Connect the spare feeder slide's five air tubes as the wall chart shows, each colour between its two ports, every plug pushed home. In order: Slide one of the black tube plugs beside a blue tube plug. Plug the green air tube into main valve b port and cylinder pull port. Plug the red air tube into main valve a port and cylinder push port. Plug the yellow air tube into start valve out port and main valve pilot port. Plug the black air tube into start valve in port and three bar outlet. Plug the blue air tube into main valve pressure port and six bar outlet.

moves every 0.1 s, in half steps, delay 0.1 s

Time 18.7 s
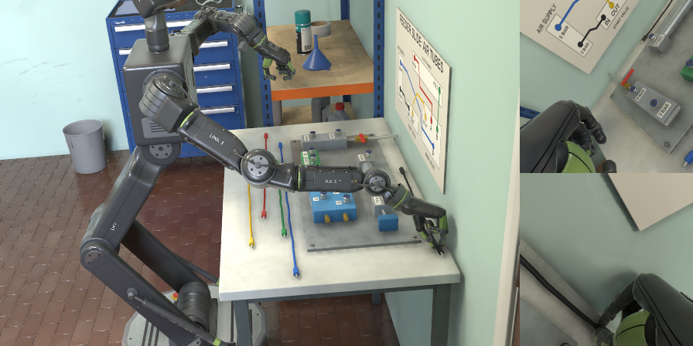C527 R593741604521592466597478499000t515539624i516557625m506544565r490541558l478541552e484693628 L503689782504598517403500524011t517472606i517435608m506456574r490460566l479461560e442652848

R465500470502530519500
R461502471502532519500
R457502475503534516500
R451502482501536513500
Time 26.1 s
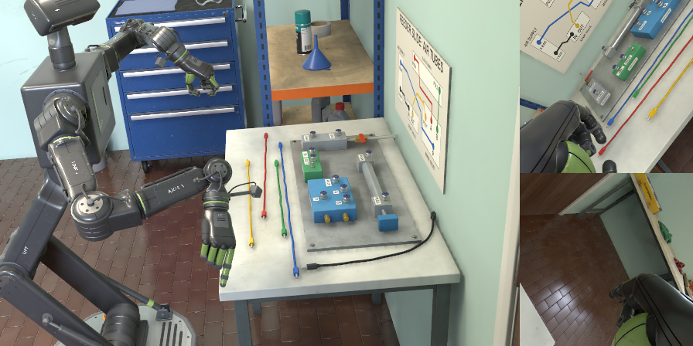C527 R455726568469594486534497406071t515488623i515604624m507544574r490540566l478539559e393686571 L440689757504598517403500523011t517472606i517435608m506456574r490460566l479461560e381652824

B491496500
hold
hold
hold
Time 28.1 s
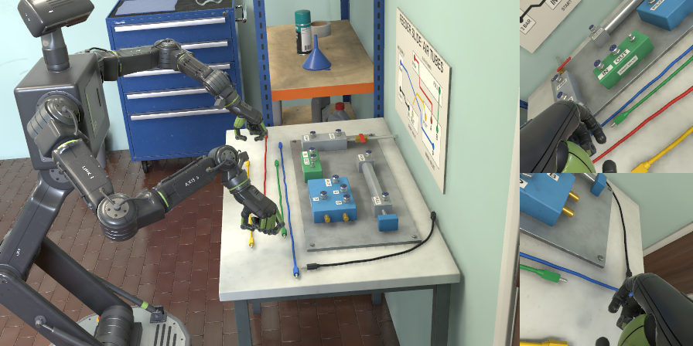C527 R483734618488599493596510473018t517524606i517571607m507544573r490540565l479539559e402695582 L478726741493600504400493504011t517472606i517435608m506456574r490460566l479461560e408666803

R540508567513462494500t500501500i500497500m500500501r500500501l500500501e525502528 L553546481494492501500
R530506554511470495500e522502525 L542534486496494500500
R520504541507478497500t500504499i500497499m500500498r500501498l500500499 L529524492497496499500
R511500519t500499500i500499500m499500500r500501500l501500500 L515512495
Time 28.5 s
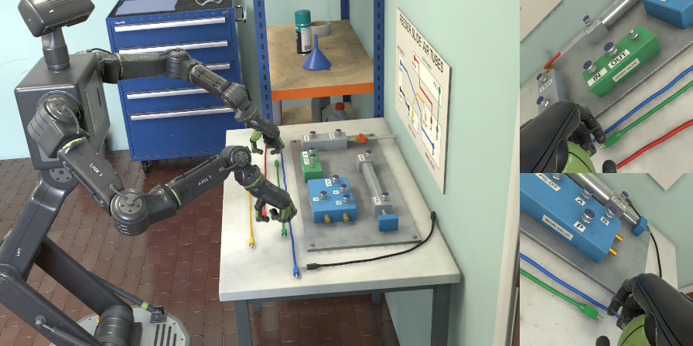C527 R492736632491600499600509499015t517526606i517567607m506544574r490540566l479539559e408695589 L489736737491600500400491499011t517472606i517435608m506456574r490460566l479461560e416671793

R502498505502498499500t500502499i500497499m500500499r500500499l500500499 L504502498499498498500
Rt501502500i500500501m500500501r500500501l500500501
Rt500502500i500499500l500500501
R497502499t500499501i500500501 L501500502
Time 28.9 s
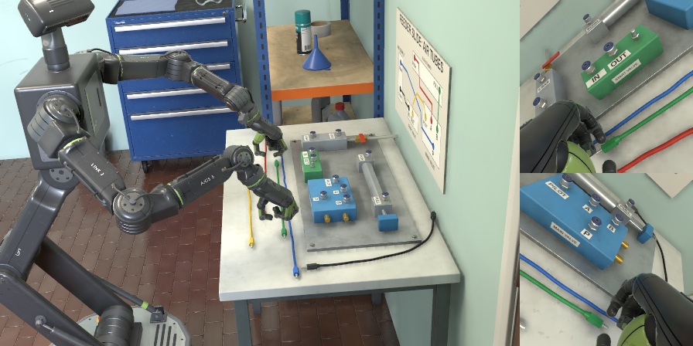C527 R493736633491600500600509502012t517528606i518565607m506543573r490540566l479539559e409696590 L490737737491600500400491498011t517472606i517435608m506456574r490460566l479461560e417673791

R505516502t500500501 L510510502
R511530504500498500500i500501500 L517520504
R511534506t500501500 L519524505
R509530505 L515520504
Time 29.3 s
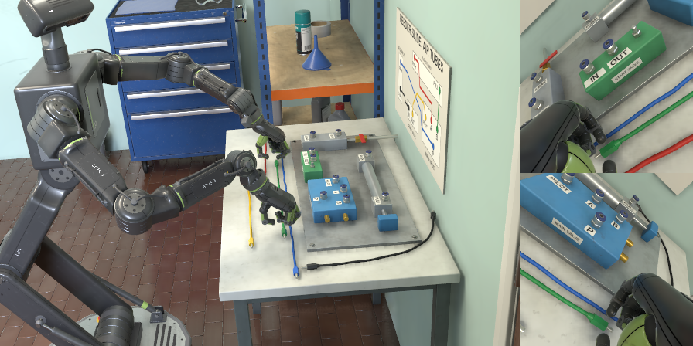C527 R495741634491600500600509503012t517528607i518566608m506543574r490541566l479539560e409697592 L493740737491600500400491498011t517472606i517435608m506456574r490460566l479461560e417674790

R503522503 L507516501
R501518502 L501514502
R498516501 L498514501
R498514501 L498514501
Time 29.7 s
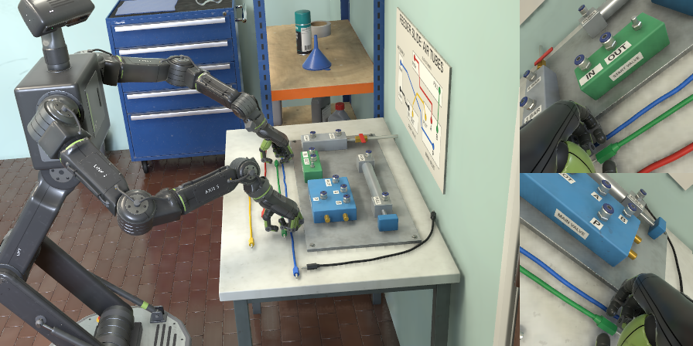C527 R496746634491600500600509503012t517528607i518566607m506544574r490541566l479539560e410699594 L495744738491600500400491498011t517472606i517435608m506456574r490460566l479461560e418676788

R497510499i500500501 L497510499
hold
hold
Rt500505500i500497502 Lt500495500i500503501
hold
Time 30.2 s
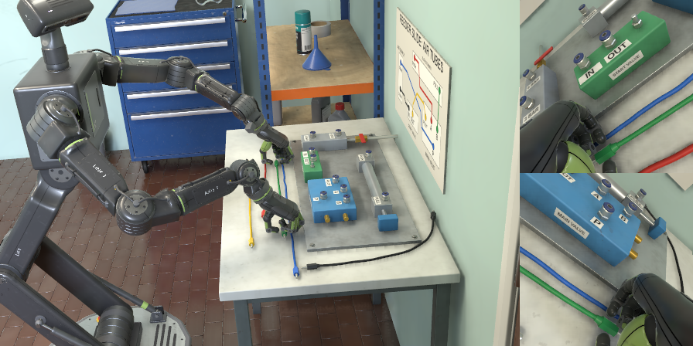C527 R496746634492600500600508503011t517528607i518565606m506544574r490541566l479539560e410699594 L496745738492600500400492498011t517472606i518436606m506456574r490460566l479461560e418677787

Ri500497502 Li500503501
Rt500502500i499501501 Lt500498500i500499501
Rt500502500 Lt500498500
Rt500498500i500500501 Lt500502500i500499501
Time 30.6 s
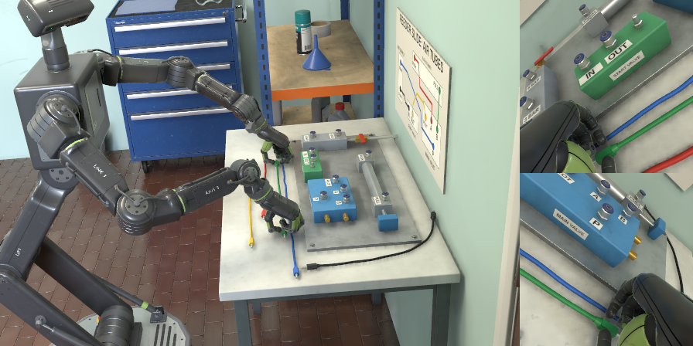C527 R497746634493600500600507503005t517533607i518563607m506543574r490541566l479539560e410699594 L496745738492600500400492498005t517467606i518437606m506456574r490460566l479461560e418677787

Rt500499499i500497500m500500499r500500499l500500499 Lt500501499i500502500m500500499r500500499l500500499
Rt500502500i500496501m500500501r500499500l500500499 Lt500498500i500503501m500500501r499500500
Rt501504500i500501501m500500501l501500500 Lt500496500m500500501
Rt500504500r500500501l500500501 Li499498502
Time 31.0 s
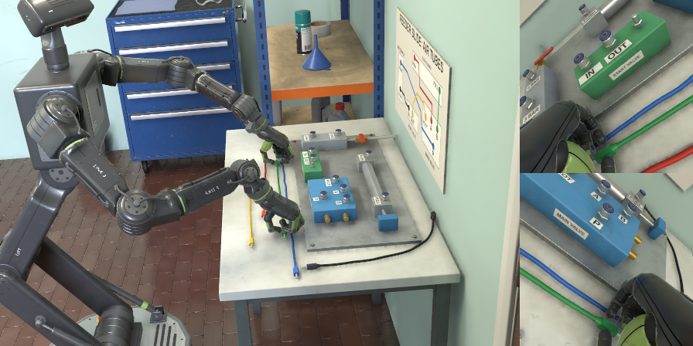C527 R497746634493600500600507503005t517533606i518563607m506543574r490540566l479539559e410699594 L496745738492600500400492498005t517467606i518437606m506456574r490460566l478461559e418677787

Rt500502500 Ll501500500
Lr501500500
Lt500499500i500499501
Rt500497500 Lt500503500i500500501m500500499
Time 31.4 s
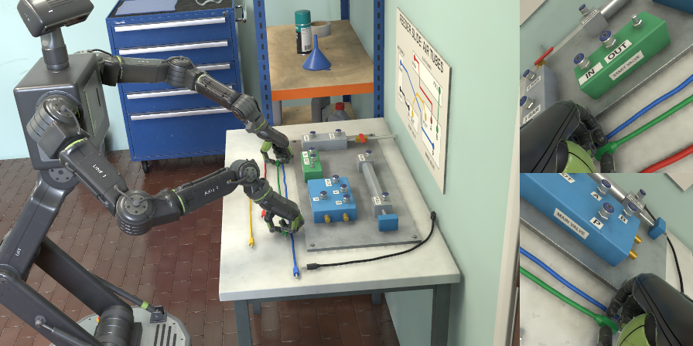C527 R496746634493600500600507503002t517537607i518564607m506543575r490540567l478539560e409699594 L496745738492600500400492498002t517463606i518436607m506456575r490460566l479461559e418677787

Rt500499498i500498500m500500498r500500498l501500499 Lt500500499i500502500m500500498r500500499l500500499
R494508501t501502497i501496499m500500497r500500497l501500497 Lt500498500i500503501m500500499r499500500l500500501
Rt501504497i501495499m500500497r500500497 Lm500500501l500500501
Rm500500497r500500497l501500497 Li499498502m500500501r500500501
Rt500500501i500499501m500500497r500500497 Lt500501499i500500501
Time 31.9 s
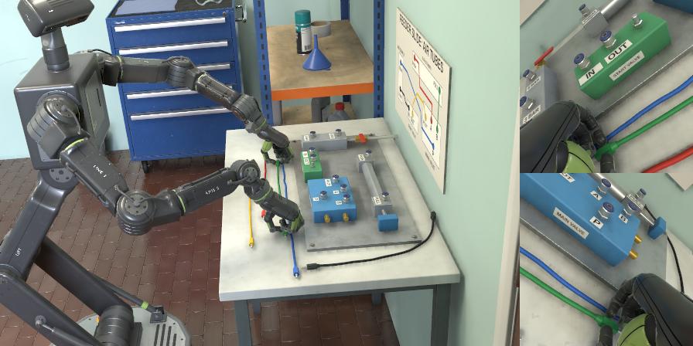C527 R497746634492600500600507503001t518537604i518563606m506544571r490540564l479539557e410699594 L496745738492600500400492498001t517463606i518437607m506457574r490460566l479461560e418677787

Rm500500497r500500497l500500498 Lt500500498i500503499m500500498r500500498l500500498
Rm500500497l500500498 Lt501497497i501505498m500500497r500500497
Rt500501500i500498501r500501498l500501499 Li501505499m500500497r500500497l501500497
Rl500501499 Lt500499500i500502501m500500497r500500497
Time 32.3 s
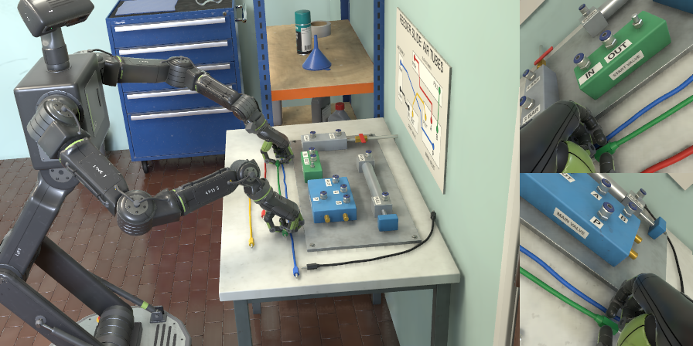C527 R497746634492600500600508503002t518537605i518563606m506544567r490540560l479539555e410699594 L496745738492600500400492498001t517463605i518437606m506456572r490460564l478461558e418677787

Rr499502499 Lm500500497r500500497l501499498
Ri500498500 Li500502500m500500497r500500497l500500498
Lm500500497r500499498l500500498
Ll500499499
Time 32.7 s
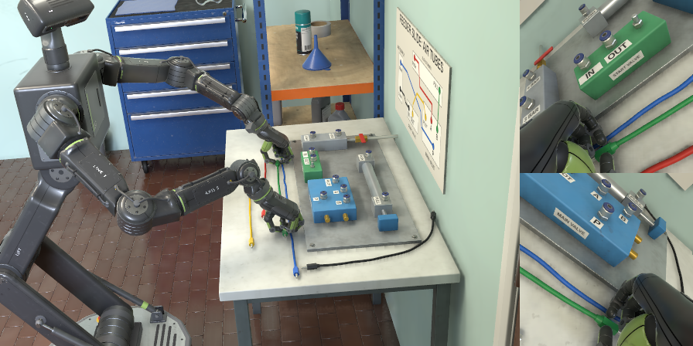C527 R497746634492600500600508503002t518537605i518562606m506544567r490542559l479540554e410699594 L496745738492600500400492498001t517463605i518438606m506456568r490460561l479460555e418677787

Ll500499499
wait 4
R494508501496500502500 L493506499505502502500
R494506501487498501500 L495506498512502501500
R494504501479498503500 L495504498520502502500
R494504501472498501500 L494502496529502502500e523488468
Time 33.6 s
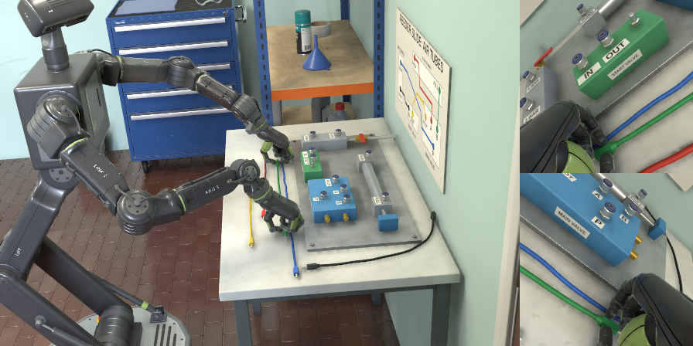C527 R497746634493600496600507503002t518537605i518562606m506544567r490542559l479540554e410699595 L496745738492600503400492498001t517463605i518438606m506456567r490459560l478459554e419677786

R495504502465498500500 L495502498534504503500
R494502501463498501500 L495502498536504502500
R494502501461498502500 L495502498538502503500
R494504501461496500500 L495502498538502503500
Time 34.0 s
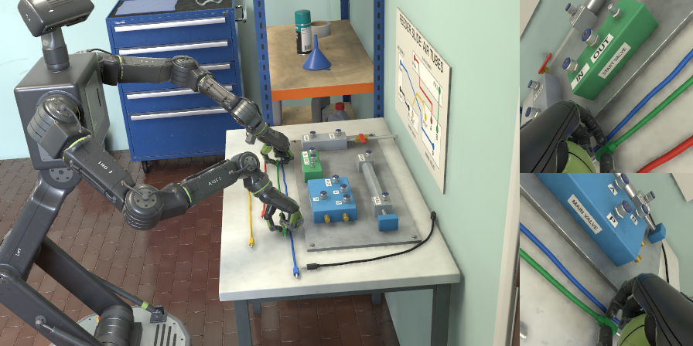C527 R497746634494596474600508503001t518537605i518562606m506544567r490542559l479540554e414698599 L496744738492596526400492499001t517463605i518438606m506456567r490459560l478459554e423674779

R494504501461496500500t500502499i500498500 L496504500539504500500t501498499i500502500r500499499
R493504499461498500500m500501499r500500499l500500499 L494504501539504500500i500503500m500499499l500500499
R495504498462498499500t500503499i500497500m500501498r500501498l500501499 L495504502538502501500t501497499m500499498r500499498
R495506498462498499500t500503498m500501497l500501498 L495506504538502503500t501497498i501504499m500499498r500499498l500499498e515504445
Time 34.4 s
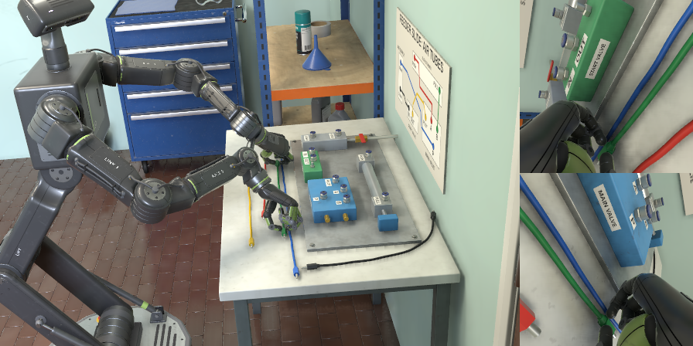C527 R496745634496585448600507504001t518537605i518562606m506544567r490542559l478540554e418698606 L496744738493585552400493499001t517463605i518438606m506456566r490458559l478459554e428674769

R494506496462500499500r500501498 L495506504538502501500t501496498m500500498r500499498
R495506493465500500500i501496499m500500498 L496506506535502500500
R495506493471500499500l500500499 L496506506529502501500m500500499r499499499l500500499
R494506492477500501500 L494506507523500503500
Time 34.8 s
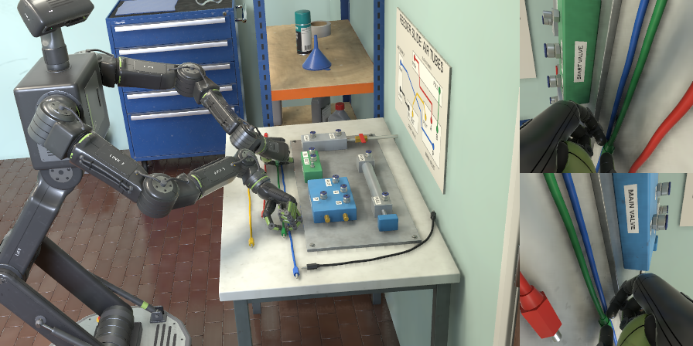C527 R497745634498569428600506504001t517537605i518562605m506545564r490543557l478541552e421698613 L496743739495569572400494499001t518463605i519439605m506455564r490457557l478458552e430675759

R494506492483500501500 L494506507516500502500r500500499
L495506509
hold
hold
